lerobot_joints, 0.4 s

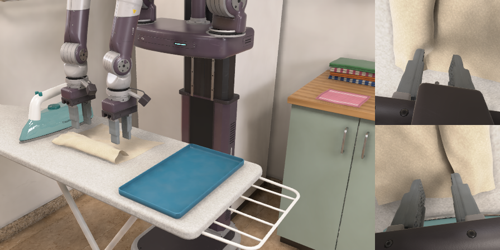R joints -12 48 31 84 0 17 103, 447 -109 937, -1 0 -100, 100 -3 -1, 36. L joints -17 56 17 91 1 16 -76, 451 69 935, 1 -1 -100, -100 4 -1, 36. Torso joints 886. Base. Camera 1226 852 1425, -76 -53 -38, -58 82 1
{"right_j1.pos": -11.7, "right_j2.pos": 48.1, "right_j3.pos": 31.2, "right_j4.pos": 83.7, "right_j5.pos": 0.3, "right_j6.pos": 17.2, "right_j7.pos": 103.4, "right_grip.pos": 39, "left_j1.pos": -17.0, "left_j2.pos": 56.4, "left_j3.pos": 16.9, "left_j4.pos": 90.6, "left_j5.pos": 1.0, "left_j6.pos": 15.5, "left_j7.pos": -76.1, "left_grip.pos": 38, "t1.pos": 886.2, "forward.pos": 0.0, "left.pos": 0.0, "turn_left.pos": 0.0}

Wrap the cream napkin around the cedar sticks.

{"right_j1.pos": -15.7, "right_j2.pos": 39.1, "right_j3.pos": 41.1, "right_j4.pos": 97.7, "right_j5.pos": 3.0, "right_j6.pos": 2.5, "right_j7.pos": 104.7, "right_grip.pos": 39, "left_j1.pos": -20.6, "left_j2.pos": 48.1, "left_j3.pos": 27.4, "left_j4.pos": 102.3, "left_j5.pos": 6.5, "left_j6.pos": 1.7, "left_j7.pos": -78.1, "left_grip.pos": 38, "t1.pos": 886.0, "forward.pos": 0.0, "left.pos": -0.1, "turn_left.pos": 0.0}
